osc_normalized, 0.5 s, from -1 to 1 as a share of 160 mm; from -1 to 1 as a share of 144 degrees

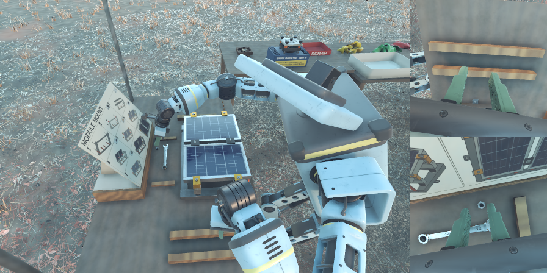R 735 -160 860, 31 6 -95, 20 -98 0, 27. L 365 331 988, 1 0 -100, 100 1 1, 34. Base. Camera 405 607 1643, 8 -72 -69, -99 -10 0

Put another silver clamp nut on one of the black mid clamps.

[0.009, -0.008, -0.090, 0.000, 0.000, 0.000, 0.51, 0.000, 0.000, 0.000, 0.000, 0.000, 0.000, 0.38, 0.000, 0.000, 0.000]
